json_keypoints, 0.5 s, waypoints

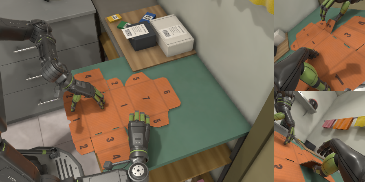R 504 -157 813, 29 76 -58, 21 54 81, 38, tips 15 20 124, 21 73 126, 4 73 125, -12 74 122, -28 76 109. L 360 2 781, -6 -11 -99, -98 18 4, 96, tips 15 12 123, 22 -106 124, 4 -105 125, -13 -107 122, -28 -105 102. Base. Camera 306 -730 1728, 22 60 -77, 93 -36 -1
{"right": {"points": [469.3, -248.4, 882.8, 497.5, -172.5, 789.7, 509.7, -141.2, 836.8], "thumb": [14.6, 20.3, 124.1], "index": [20.6, 73.3, 125.5], "middle": [4.1, 73.1, 125.4], "ring": [-12.4, 73.6, 122.0], "little": [-27.7, 75.9, 109.2]}, "left": {"points": [367.8, 15.7, 900.3, 303.1, 12.8, 783.9, 417.0, -8.4, 778.8], "thumb": [14.6, 12.0, 122.8], "index": [21.5, -105.6, 123.8], "middle": [3.6, -105.2, 125.2], "ring": [-12.6, -106.8, 121.9], "little": [-28.5, -104.7, 102.0]}, "base": [0.0, 0.0, 0.000]}

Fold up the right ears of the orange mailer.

{"right": {"points": [468.9, -190.1, 892.6, 497.5, -113.6, 800.4, 509.3, -83.6, 845.7], "thumb": [16.3, 22.3, 123.9], "index": [21.1, 73.2, 125.6], "ring": [-12.5, 73.5, 122.0], "little": [-27.6, 76.2, 109.2]}, "left": {"points": [371.2, 16.4, 887.7, 301.0, 14.4, 774.4, 414.5, -7.2, 763.8], "thumb": [14.6, 11.9, 122.8], "index": [21.4, -105.0, 124.2], "middle": [4.6, -110.9, 125.6], "little": [-27.7, -105.3, 102.0]}, "base": [-0.1, 0.0, 0.000]}
